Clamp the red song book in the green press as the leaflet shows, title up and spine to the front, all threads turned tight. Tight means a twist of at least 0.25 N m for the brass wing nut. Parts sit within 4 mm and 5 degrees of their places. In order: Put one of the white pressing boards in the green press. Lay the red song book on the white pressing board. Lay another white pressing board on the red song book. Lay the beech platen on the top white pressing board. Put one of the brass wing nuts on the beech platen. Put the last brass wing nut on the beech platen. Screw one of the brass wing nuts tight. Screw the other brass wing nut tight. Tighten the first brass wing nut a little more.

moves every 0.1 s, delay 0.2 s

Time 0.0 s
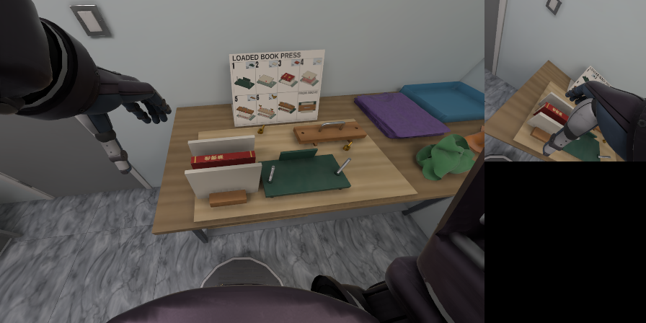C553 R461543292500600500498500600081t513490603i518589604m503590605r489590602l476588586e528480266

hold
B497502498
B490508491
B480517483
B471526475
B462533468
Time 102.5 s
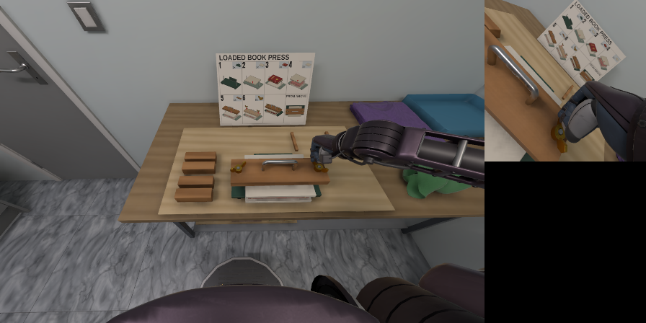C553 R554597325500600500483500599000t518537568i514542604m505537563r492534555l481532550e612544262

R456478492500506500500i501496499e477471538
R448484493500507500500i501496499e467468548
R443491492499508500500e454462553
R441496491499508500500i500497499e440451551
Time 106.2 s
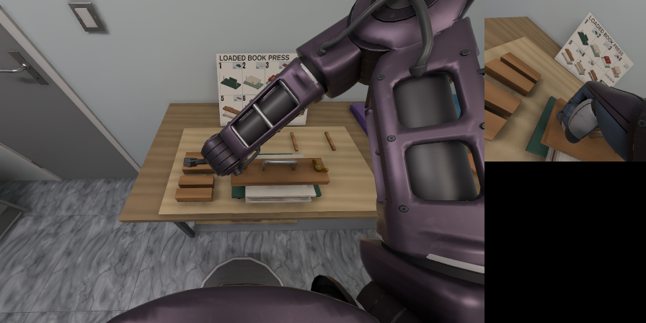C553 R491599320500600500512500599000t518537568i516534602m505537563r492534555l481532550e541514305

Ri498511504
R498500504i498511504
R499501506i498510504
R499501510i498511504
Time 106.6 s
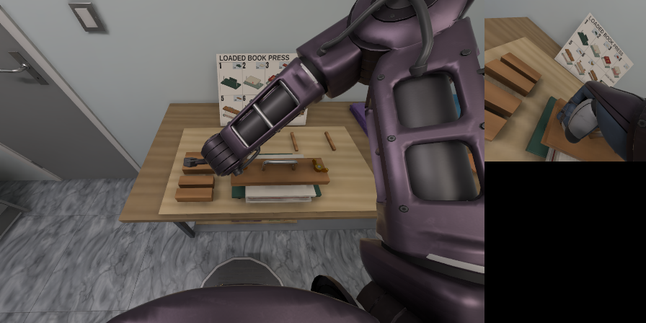C553 R491599320500600500512500599000t518537568i515535603m505537563r492534555l481532550e541514305

R501501512i498512504
R502500512
R502500510
Ri497517506
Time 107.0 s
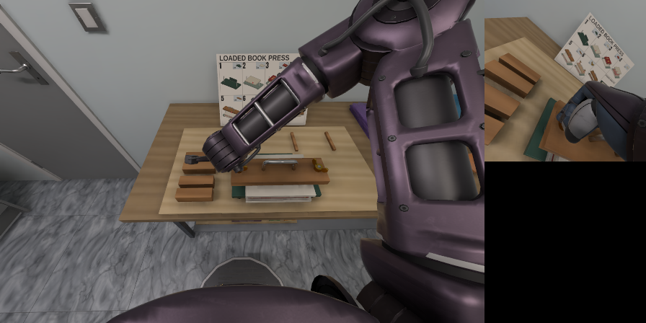C553 R492599322500600500512500599000t518537568i516532601m505537563r492534555l481532550e542514305

Ri497519506
Ri496520506
Ri496522506
Ri496523506
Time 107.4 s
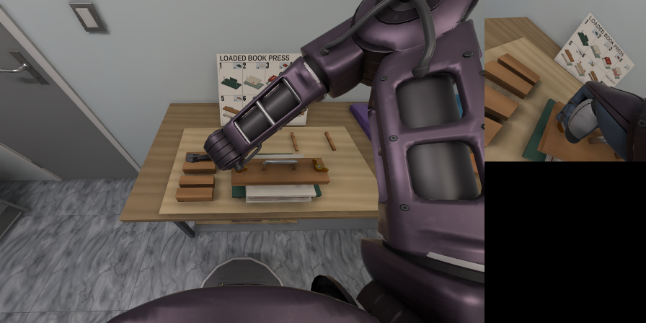C553 R492599323500600500512500599000t518536568i516533602m505537563r492534555l481532550e543514305

Ri496524506
R502501505i496525506
R501501502i496523506
R501497498i496525506
R500491494i496524505
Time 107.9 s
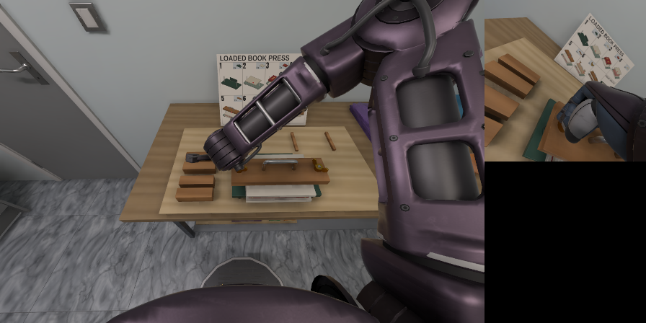C553 R492599322500600500512500599000t518537568i515535603m505537563r492534555l481532550e543514305

R500480492i497522504e501482489
R500468492i497520502
R501460487i497517501
R500457479i501494499e505464471
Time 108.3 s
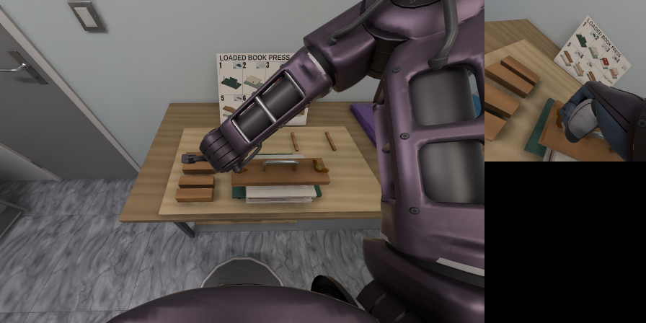C553 R492594319500600500512500599000t518537568i513551607m505537563r492534555l481532550e543511303

R499459470i502486498e501460465
R499462464i502485497e500464465
R499470466i501492498e503476473
R500479474i501496499
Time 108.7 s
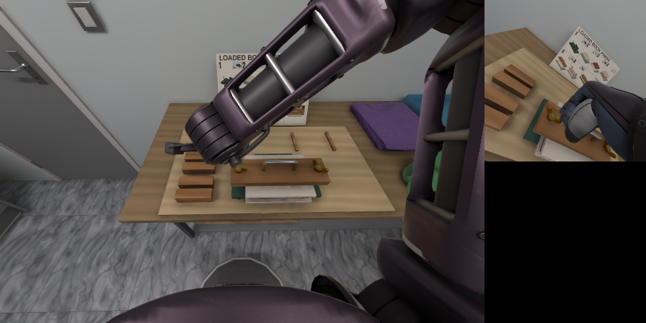C553 R492576308500600501513499599000t518537568i514545606m505537563r492534555l481532550e545494289

R500488485
hold
hold
hold
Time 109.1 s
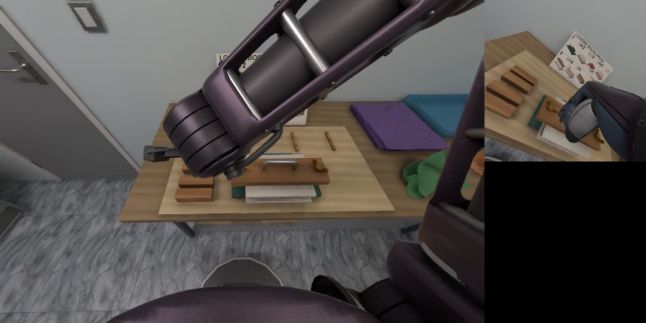C553 R492570301500600501513499599000t518537568i515541605m505537563r492534555l481532550e546490284

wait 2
Rt499500502i499503501
Rt498497516i499516503m500501511
Rt497482533i501528504m499514531
Rt496462533i502539500m499534539l501500500
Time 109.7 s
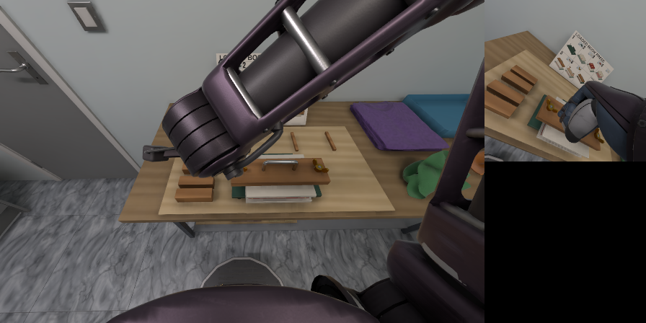C553 R492570301500600500513500599000t518537568i515541605m505537563r492534555l481532550e546490284

Rt497459520i505534498m500546529
Rt498470505i505523496m501538513
Rt499485498i504511497m501523502
Rt499493498m501510499
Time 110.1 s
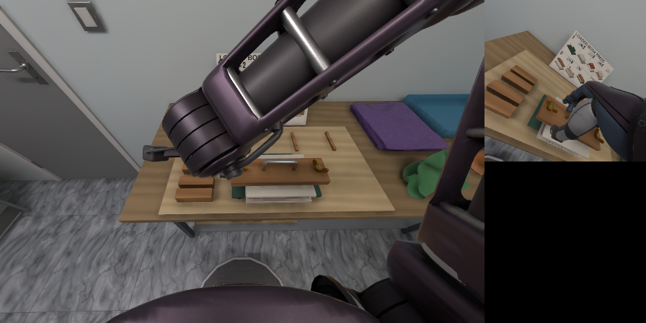C553 R492570301500600500513500599066t513500606i517582606m504574605r492534555l482532550e546490284

hold
hold
Rt500499500
hold
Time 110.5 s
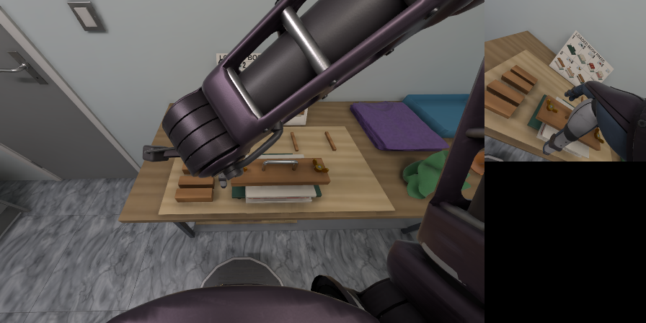C553 R492570301500600500513500599081t513490603i520589604m505589605r492534555l482532550e546490284

hold
hold
hold
hold
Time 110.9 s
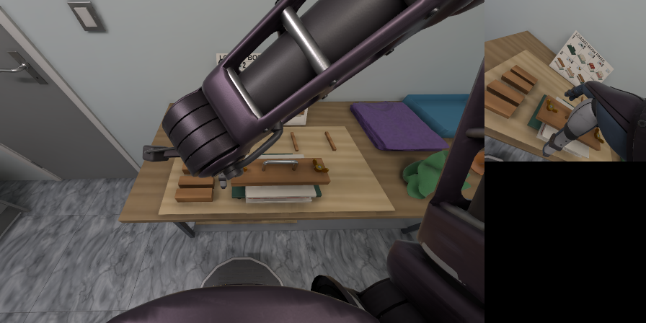C553 R492570301500600500513500599081t513489603i520589604m505590605r492534555l482532550e546490284

hold
hold
hold
hold
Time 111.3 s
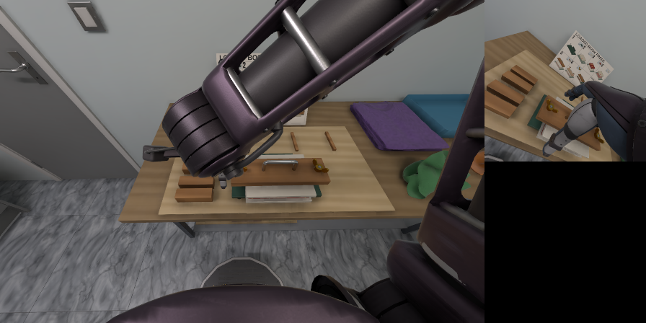C553 R492570301500600500513500599081t513489603i520589604m505590605r492534555l482532550e546490284

done
